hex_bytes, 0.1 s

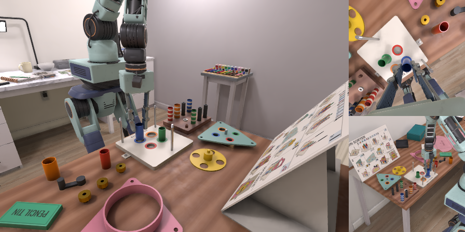R -116 293 591, -1 100 0, -89 -1 -45, 28. Base. Camera 1153, 1 40 91, 100 -2 0

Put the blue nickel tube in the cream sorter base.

7F47FA81A800800800D08800800800
